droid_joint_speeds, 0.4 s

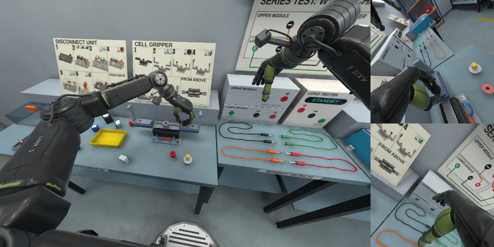R joints 97 41 -64 94 -112 96 -133, 553 -198 304, 0 0 -100, 100 0 0, 96, tips 15 -12 123, 21 106 124, 4 106 125, -13 107 122, -28 104 102. L joints 86 33 -83 78 111 -67 -46, 535 84 122, 1 1 -100, -6 100 1, 23, tips 19 -30 124, 23 -72 126, 5 -63 124, -10 -43 56, -22 -42 51. Torso joints 408. Base. Camera 105 13 530, 71 10 -70, 15 -99 0

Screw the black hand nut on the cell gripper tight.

[0.00, -0.01, 0.00, -0.01, 0.00, 0.00, 0.00, 0.00, 0.000, 0.000, 0.000, 0.000, 0.000, 0.000, 0.000, 0.000, 0.000, 0.000, 0.000, 0.000, 0.000, 0.000, 0.000, 0.00, 0.00, 0.00, -0.01, 0.00, 0.00, -0.01, 0.65, -0.006, 0.011, 0.003, 0.001, -0.001, 0.000, 0.002, -0.017, 0.003, 0.000, 0.003, 0.008, 0.000, 0.005, 0.005, 0.000, 0.000, 0.000, 0.000]
